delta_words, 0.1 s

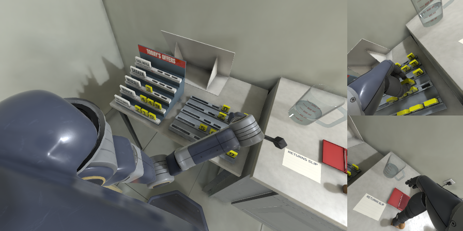R 542 352 158, 0 100 0, 53 0 85, 96, tips 15 -12 123, 21 106 124, 4 106 125, -13 107 122, -28 104 102. L 259 544 288, 3 100 4, -45 4 -89, 0, tips 15 -35 124, 16 -55 126, 7 -44 67, -10 -40 59, -21 -40 53. Base. Head 32 56. Camera 1471, 0 83 56, 100 0 0

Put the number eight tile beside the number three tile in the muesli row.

R right 0 tipaway 0 L left 42 up 8 away 30 tipaway 0t502489496i502512496m500500498r500499498l500499498 B500500500 E499500
